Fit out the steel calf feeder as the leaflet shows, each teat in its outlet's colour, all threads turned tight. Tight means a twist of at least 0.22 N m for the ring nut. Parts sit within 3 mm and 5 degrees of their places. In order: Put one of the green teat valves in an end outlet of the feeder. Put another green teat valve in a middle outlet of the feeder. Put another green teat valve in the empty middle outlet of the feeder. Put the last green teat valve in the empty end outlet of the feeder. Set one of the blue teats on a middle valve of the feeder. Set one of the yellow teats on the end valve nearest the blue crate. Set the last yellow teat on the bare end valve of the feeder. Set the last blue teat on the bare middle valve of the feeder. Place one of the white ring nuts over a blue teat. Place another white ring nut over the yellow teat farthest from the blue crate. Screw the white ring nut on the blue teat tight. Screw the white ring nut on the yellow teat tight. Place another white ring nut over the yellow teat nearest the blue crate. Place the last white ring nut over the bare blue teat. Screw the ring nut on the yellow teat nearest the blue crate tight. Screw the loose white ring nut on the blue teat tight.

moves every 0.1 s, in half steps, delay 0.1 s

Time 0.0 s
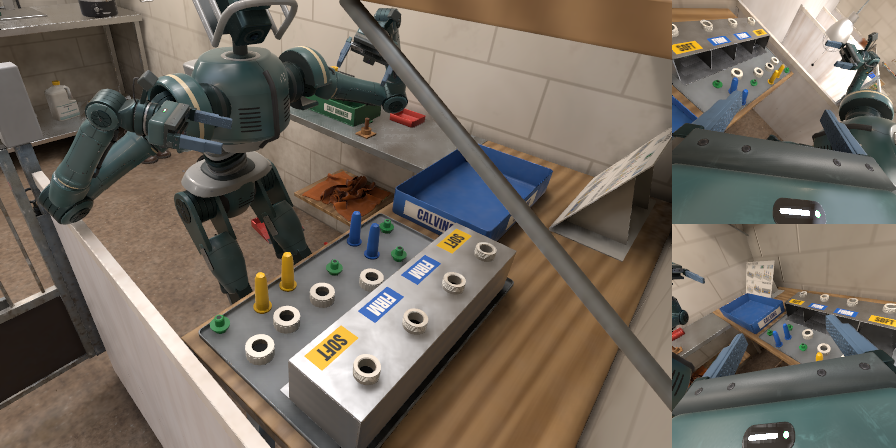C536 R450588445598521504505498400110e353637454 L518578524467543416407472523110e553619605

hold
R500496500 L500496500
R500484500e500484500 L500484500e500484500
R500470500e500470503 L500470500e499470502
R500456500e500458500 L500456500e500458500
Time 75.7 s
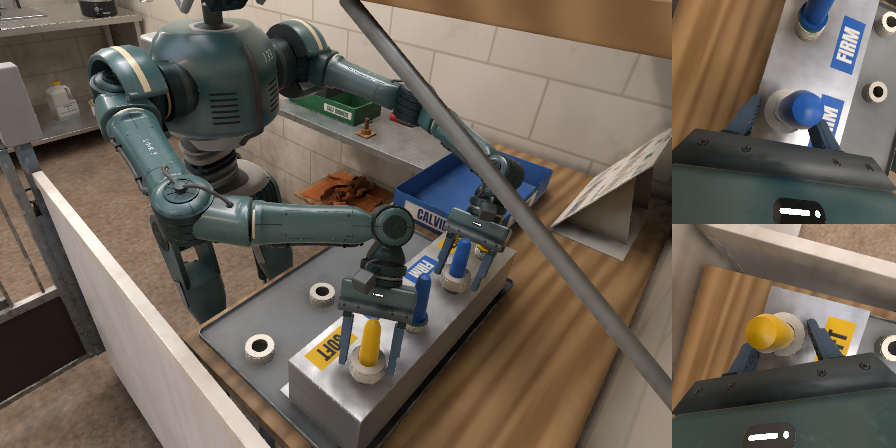C536 R517637350490584447402500518063e449588380 L562637400470584455417500556063e548584492

R503500500500420500500 L504498499497420500500
R503500500500422500500 L503500500497422500500
R504500502500426500500 L503500500499424501500
R503502503500428500500 L503498500499426501500e502482496
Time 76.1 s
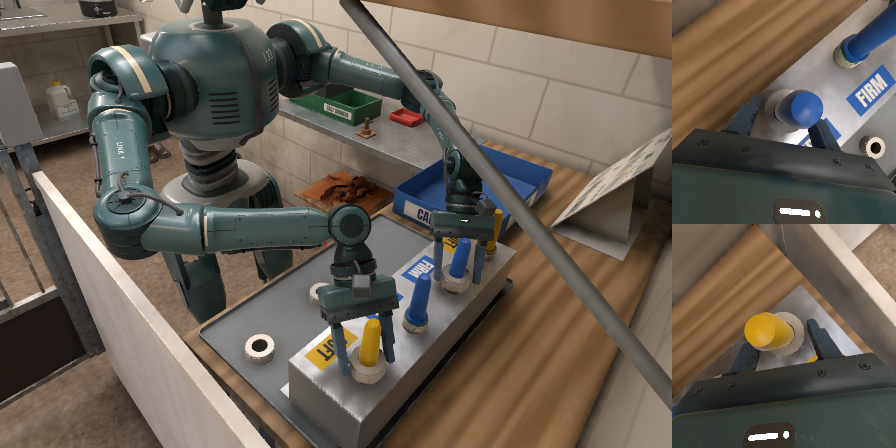C536 R518637350521584450408500462063e433588371 L562637400499584446400501502063e554580503

R503500503500424500500 L503500500500422500500
R501500501500420500500 L503500500500416500500
R503500500501416499500 L504498502499414501500
R501500501500416500500 L504500502497414500500
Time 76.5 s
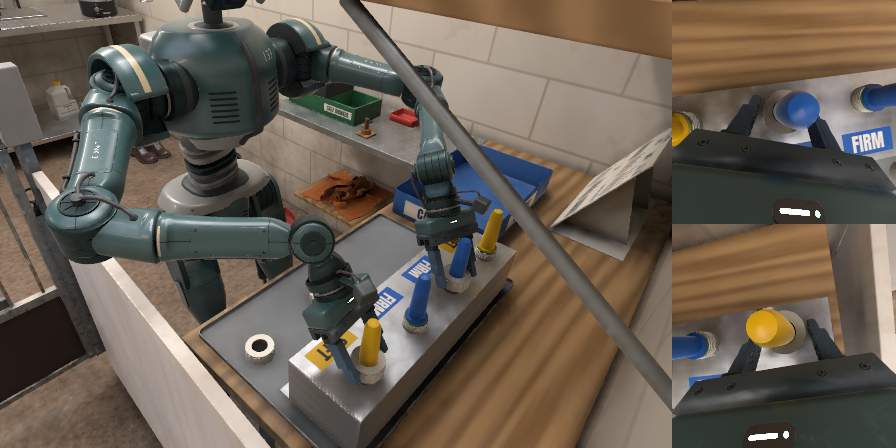C536 R518637350545584470444500417063e420587367 L563637400529584455415500447063e553577500

R503500503499418499500 L504500502499416499500
R503500503499418499500 L503500503500418500500
R500500503499418501500 L500500503499418501500
R501500504499416501500 L498500504499416501500
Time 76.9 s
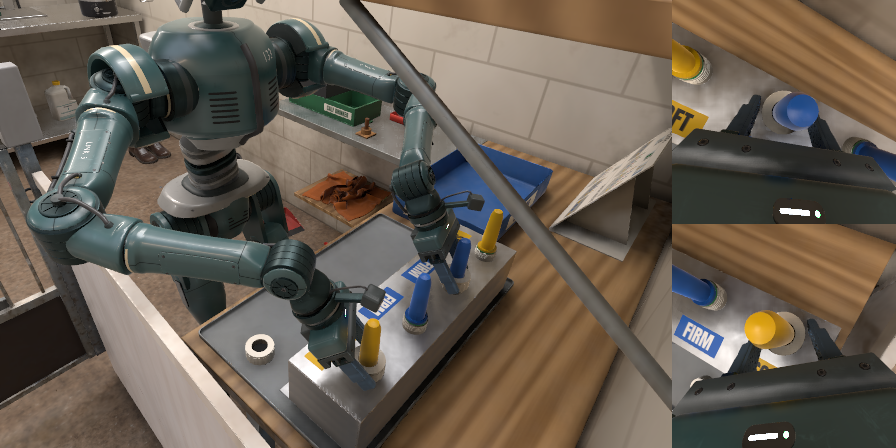C536 R519637351554584501501501400063e415586366 L564637401550584479462500408063e547578487

R501500504500412500500 L498500504500414500500
R498500504499424499500 L498500504500428500500
R498500504499446499487 L497500503500448500487
R500500503500480500500 L500500503500480500500
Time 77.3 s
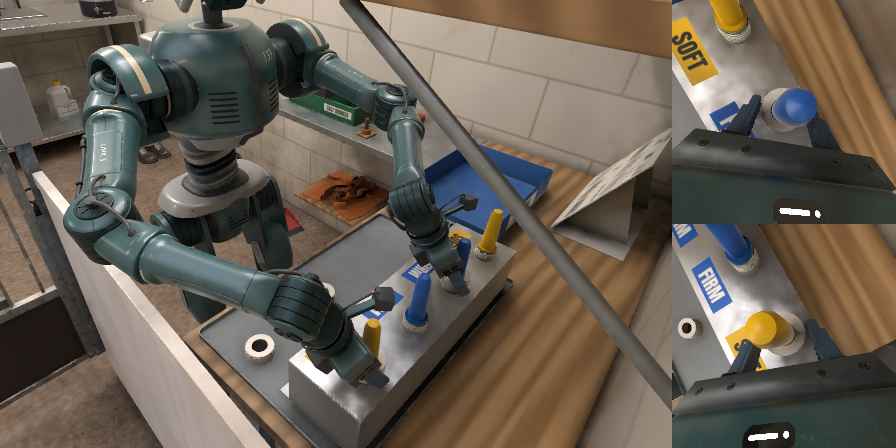C536 R518637351545584531555501417061e425588368 L563637401553584510518500402063e534580472

R500500500500516500500 L501500499500516500500
R501500499499550501500 L504500496499550499500
R501500499500574500500 L506500495499576499500
R501500499500582500494 L505500493500586500494
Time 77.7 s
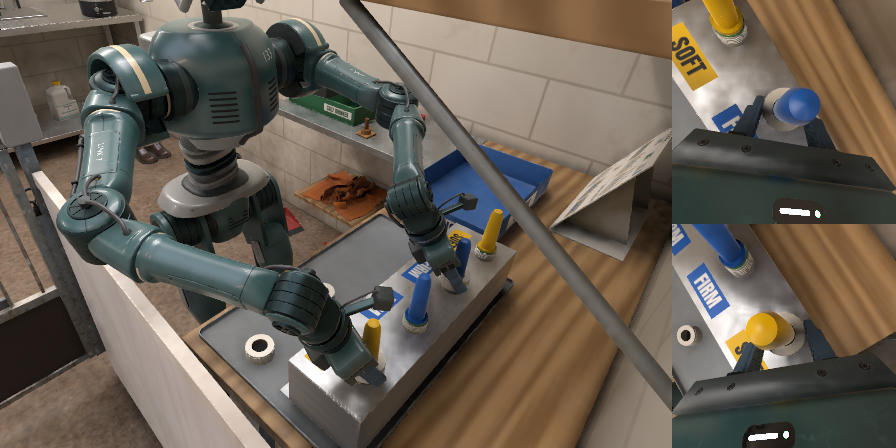C536 R519637351549584521538500408054e423588368 L563637401554584500500500400053e536579473

R499500499501582499500 L505500493500586500500
R499500499501582499500e480498496 L505502493500586500500
R499500499503582500500 L505502493500586500500
R497500500503584500500 L505502493500586500500e532490563
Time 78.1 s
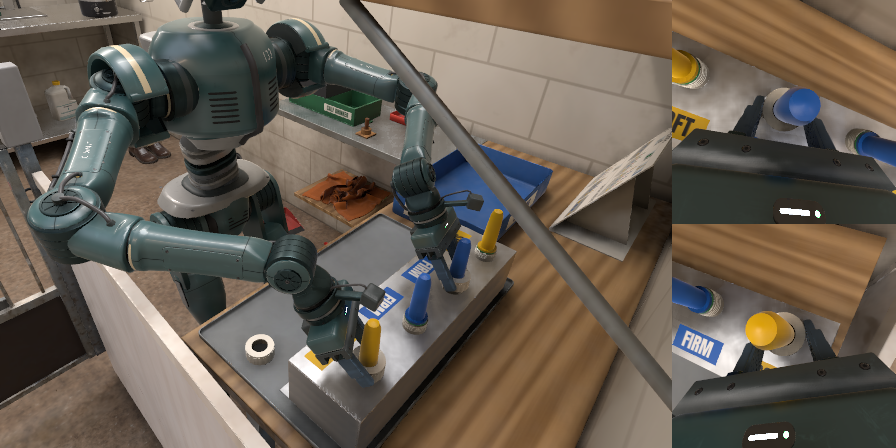C536 R519637350553584488477500403053e415586366 L563637401543584468441500419053e548578489

R497500500503586500500 L503502495500588500500
R497500500503586500500 L503502495499588499500
R497500500501582499500 L503502495499582499500e510504529
R497500500501578499500 L503502495499578499500
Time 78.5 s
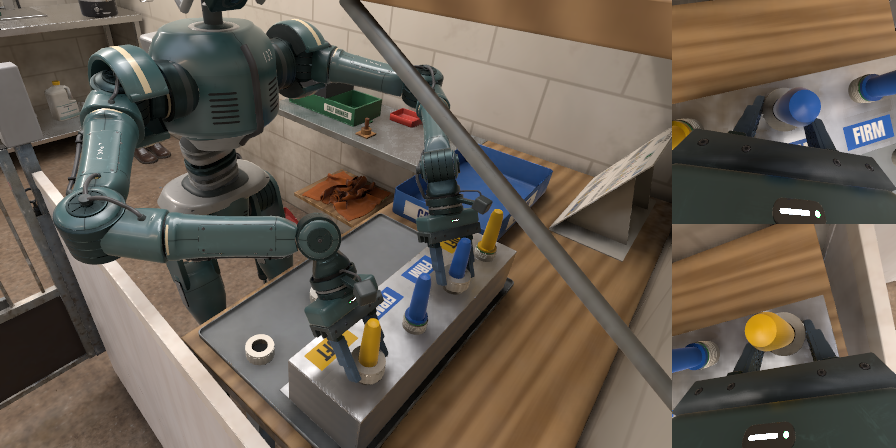C536 R518637350536584459425500434053e422587367 L562637401516585449405499469053e554577501

R497500500501574499500 L502502496499576499500
R497500500501574499500 L502502496499576499500
R494500500501578499500 L502502496499578499500
R494500500501582499500 L500502497499582499500
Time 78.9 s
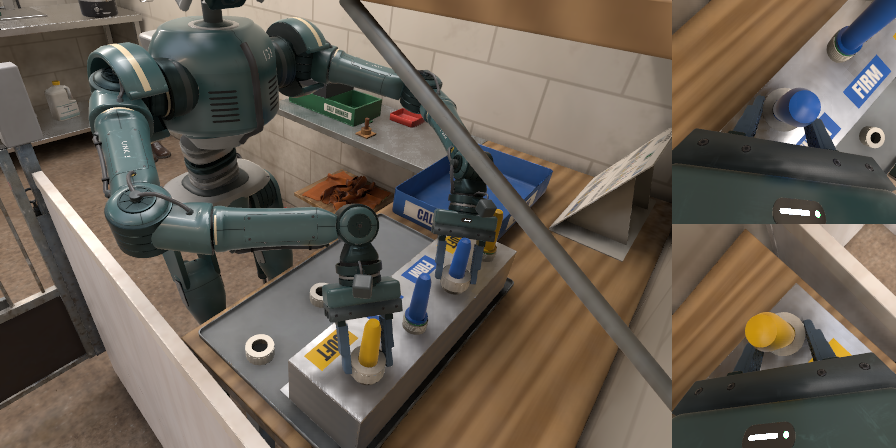C536 R518637350509584446401500483053e436588373 L562637401487585448403500524053e553580502

R496500501501576499500 L500500497497574500500
R497500500501558499500 L500500497499556501500
R497500500500528497510 L500500497499528501510
R500500500500492497500 L502500496499492501500
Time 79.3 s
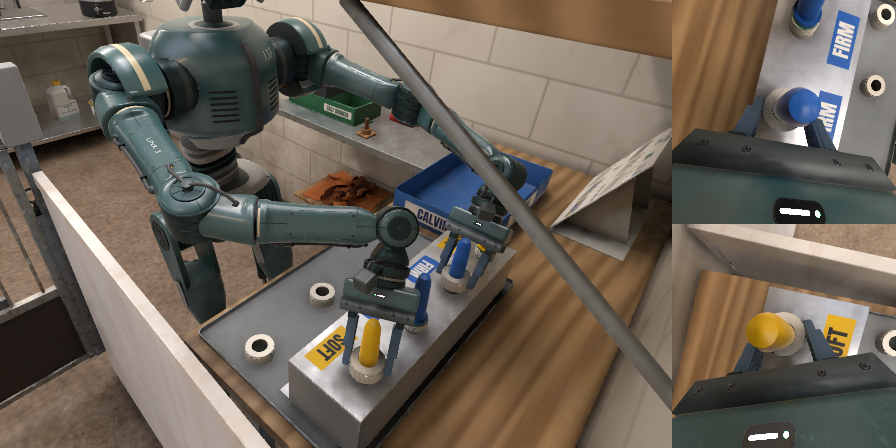C536 R517637350483584448405500531053e451588381 L562637401464584460425500566053e547583490

R500500500501460499500 L504502496499458499500
R500500500501434499500 L506500500499432499500
R503500500500422500500 L503498500499422501500
R503500500499420499500 L501498499499422501500
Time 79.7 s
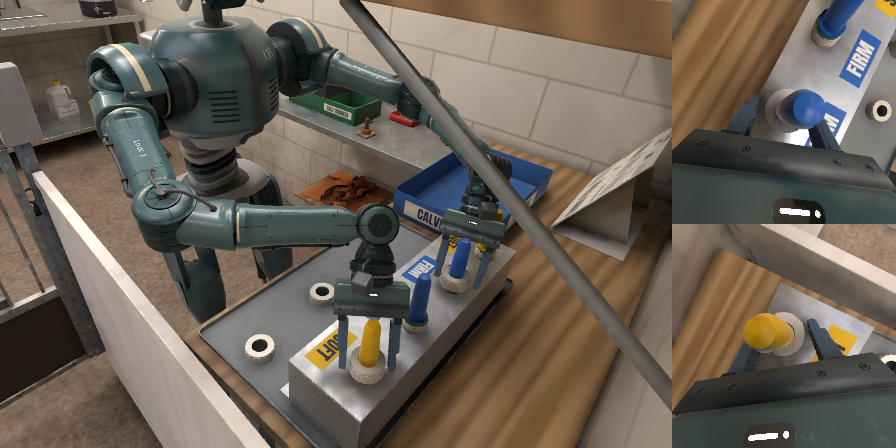C536 R517637350502584446400500496063e443588377 L562637400481584450407501536063e551583497

R504500502501426499500 L503498497499424501500
R501500501500428500500 L503500500499424501500
R503500503500428500500e439488476 L504500502500428500500e499492493
R503502503500424500500 L504500502500424500500e493514480
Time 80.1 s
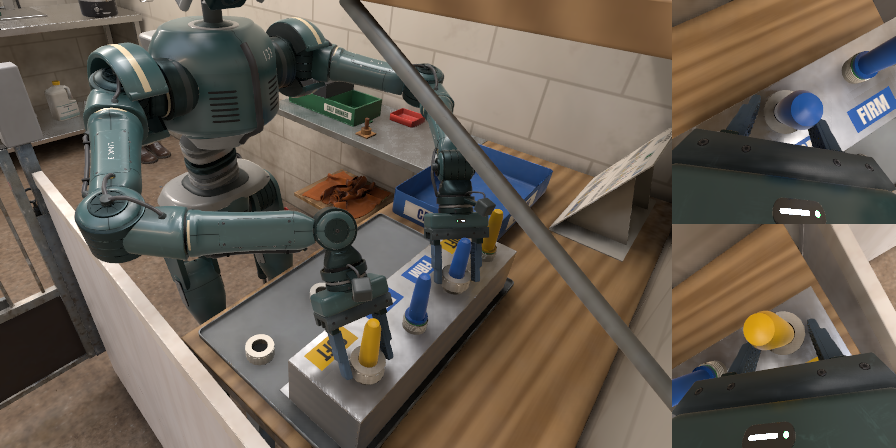C536 R518637350530584455417500444063e428588369 L563637400510584447402500482063e554577503

R504500502500418500500 L503500500499416501500
R501498501500416500500 L503500500497412500500
R501498501500418500500 L504498502499416499500
R501500501499418499500 L503500503500416500500
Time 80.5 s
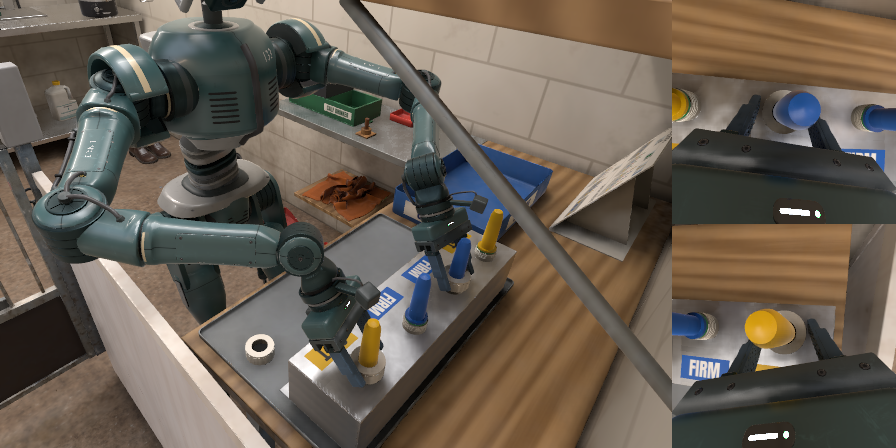C536 R518637351550584481463501407063e417586366 L563638400538584461429500430063e551579496

R501500501499418499500 L503500503499418501500
R500500503500418500500 L500500503500418500500
R501502504499414501500 L500500506500414500500
R501502504497416500500 L497502505500418500500
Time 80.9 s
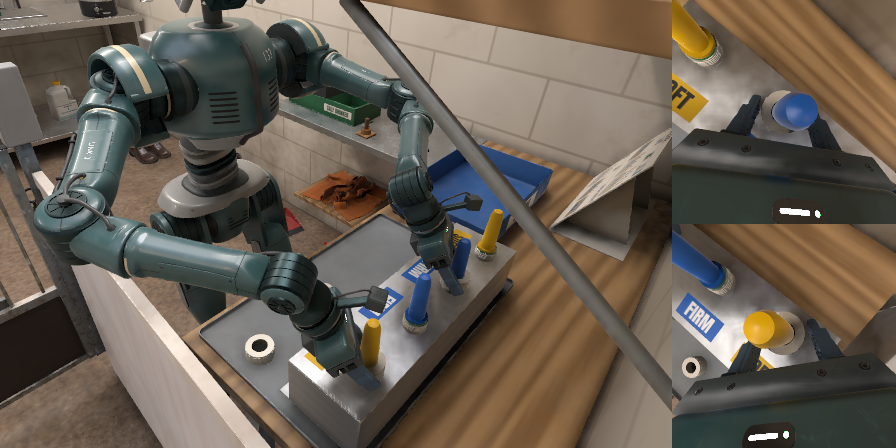C536 R518637351552584513522501403063e417587366 L564637401553584491483500402063e543580482

R500500506499432499500 L498500504500434500500
R498498504500456500487 L499500501500460500487
R499500501500494500500 L500500500499496499500
R501500499500530500500 L501500499499530499500
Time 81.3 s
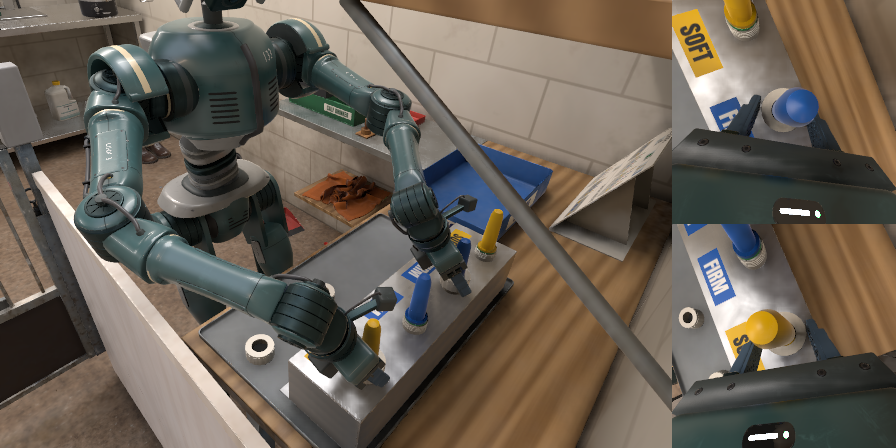C536 R518637352543584533560501420056e428587369 L563638401552584513523501403058e531581469

R501500499500560500493 L504500496500562500500
R501500499500578500500 L503500495500580500493
R499500499500582500500 L503500495500584500500
R499500499500580500500 L503500495500580500500e549486571
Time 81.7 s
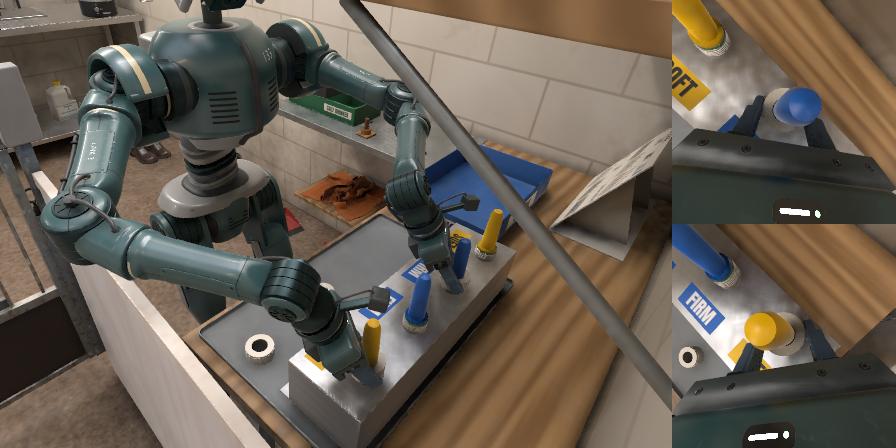C536 R519637351553584510518501402054e419587367 L563638401553584488478500403054e541580479

R499500499500580500500e490502498 L503500495500582500500
R497500500500582500500 L503500495500586500500
R497500500503584500500 L503500495500588500500
R497502500503588500500 L503500495500588500500
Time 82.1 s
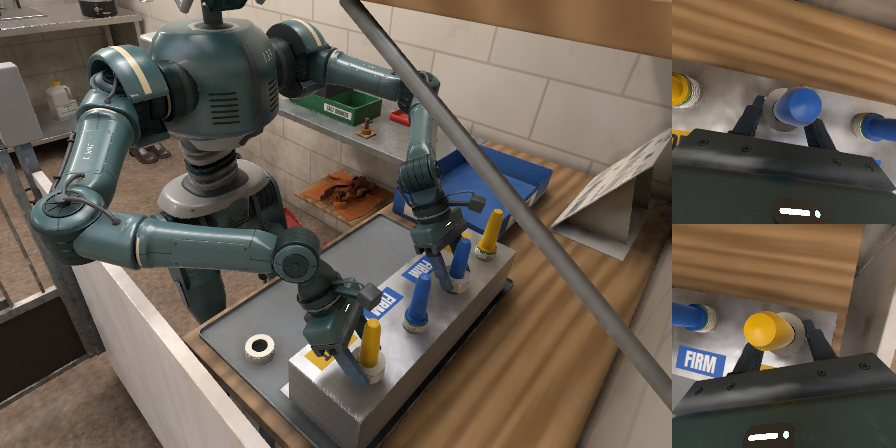C536 R519637350549584478458500409054e416587366 L563638401536584460426500433054e550579494

R497502500503584500500 L502500496500586500500e515498538
R497502500501580499500 L502500496499580499500
R497502500501576499500e563500519 L502500496499576499500
R496502501501574499500 L502500496500574500500
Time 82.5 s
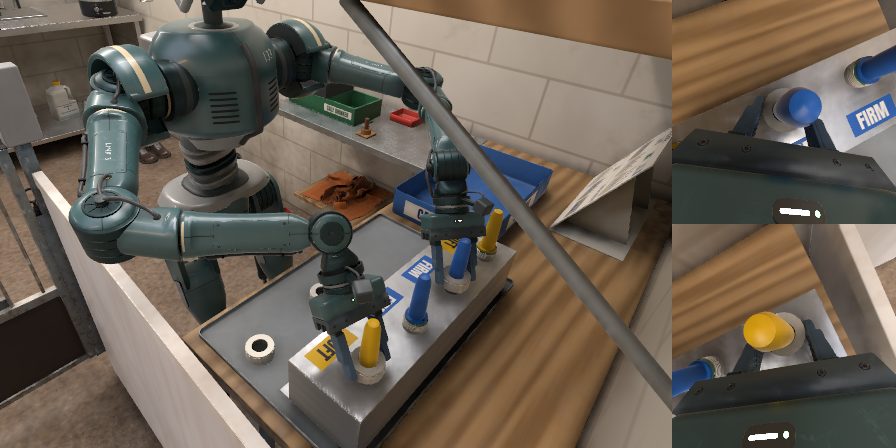C536 R518637350528584453414500449054e426588369 L562638400507584447401500487054e554579503

R496502501501574499500 L500500497500574500500
R496502501501580499500 L500500497500580500500
R496502501501582499500 L501500499499582501500
R496502501501570499500 L500498500499568501500
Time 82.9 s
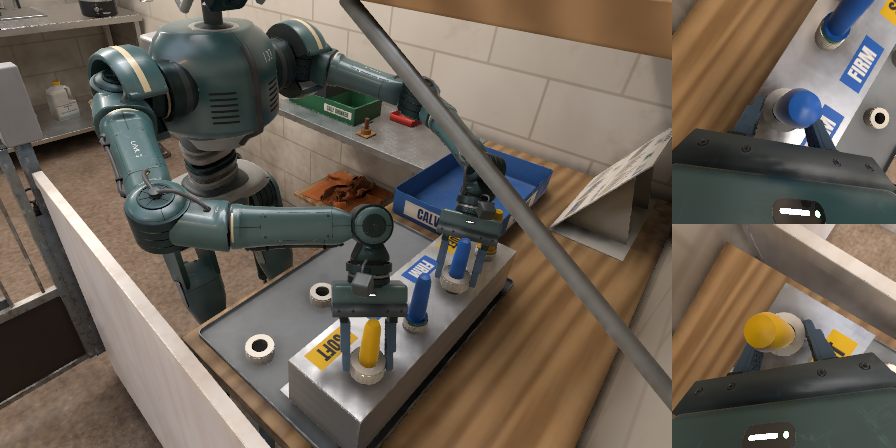C536 R517637350498584445400500503054e441588375 L562638400477585452410500543054e552583499

R496502501501552499500 L501498499499552501500
R499502501501530499500 L501498499499530501500
hold
hold
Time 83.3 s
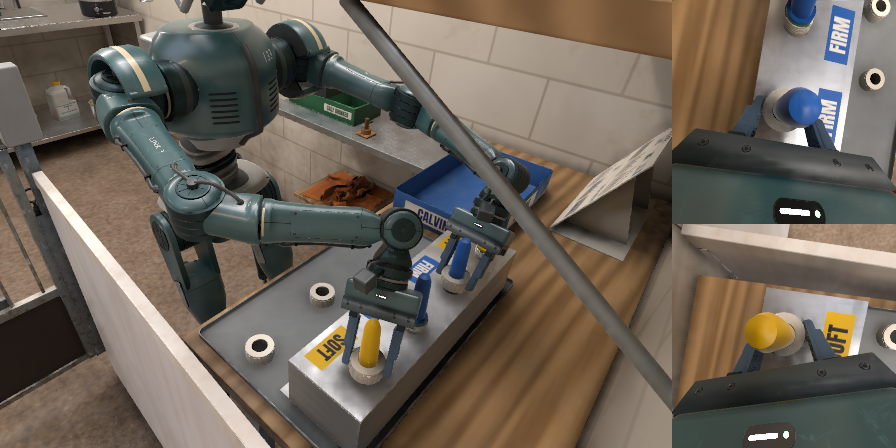C536 R517637350481584449406500535054e452588382 L561638401463584461428500570054e546584487

R500500500501484499510 L503498497499484501510
R500500500501464499509 L504500496499464501509
R501500499500442497500 L504502499500442500500
R503500500500426497500 L504500499499424499500
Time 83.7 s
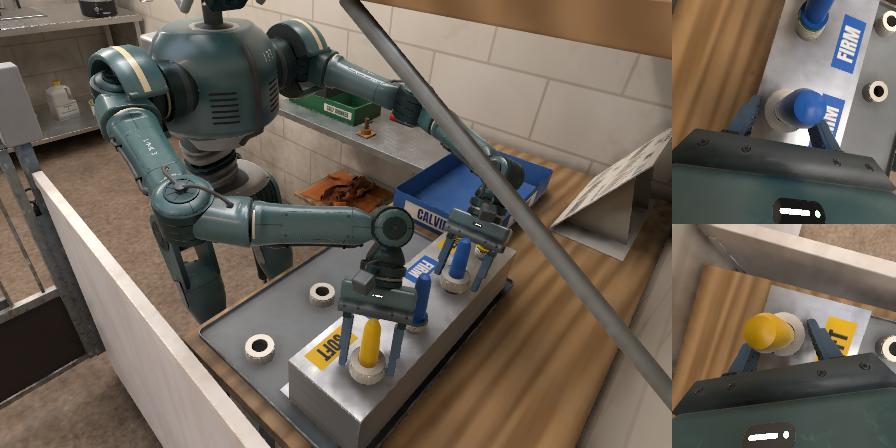C536 R517637350490584447402500518063e449588380 L562638400470584455417500556063e548584492

R501500501500422500500 L503498500497420500500
R501500501500424500500 L501498499499422501500
R504502502500424500500 L504500499499424501500
R504502502500426500500 L503500500499424501500e501488499
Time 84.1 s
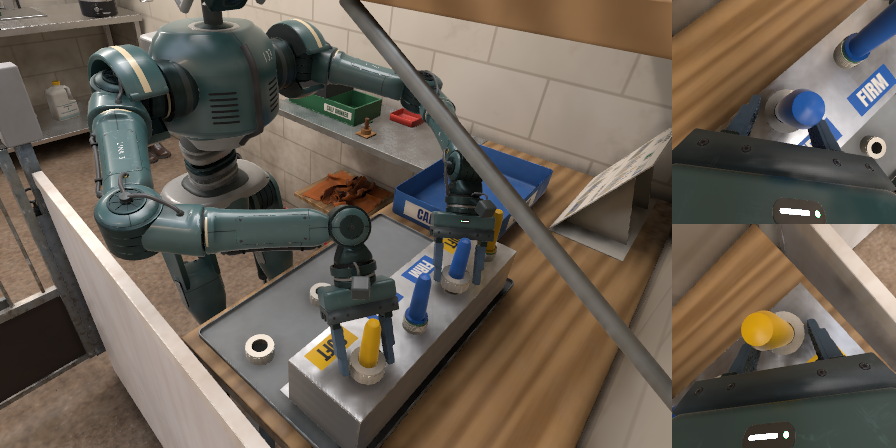C536 R518637350521584450408501462063e433588371 L563638400500584446400501502063e554581503

R503500503500426500500 L501500501500424500500e495504488
R503498503500420500500 L503500500500418500500
R501498501500414500500 L503500500499412501500
R501500501500416500500 L504498502499414501500
